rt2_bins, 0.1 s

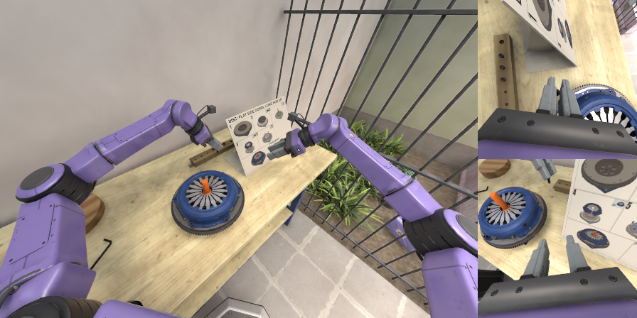R 615 -21 1029, 5 77 -64, 100 -6 0, 32. L 627 197 1019, 33 -47 -82, -83 -56 -1, 11. Base. Camera 132 16 1428, 72 14 -68, 19 -98 0

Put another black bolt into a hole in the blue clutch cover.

0 128 128 128 128 128 128 167 115 116 127 128 129 127 255 128 128 128
